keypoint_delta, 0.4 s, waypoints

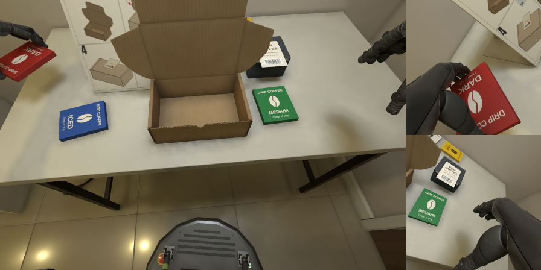R 304 240 244, 0 100 0, 6 0 100, 96, tips 15 -12 123, 21 106 124, 4 106 125, -13 107 122, -28 104 102. L -496 347 438, 2 100 4, -48 5 -88, 96, tips 16 22 118, 21 -113 120, 4 -112 121, -12 -112 119, -27 -103 103. Base. Head 4 50. Camera 457, -1 87 49, 100 1 0

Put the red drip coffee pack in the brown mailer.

R500500501 L500501500500499501500499501t497494501i500512504m500505502r500507502l499498498 B430427564
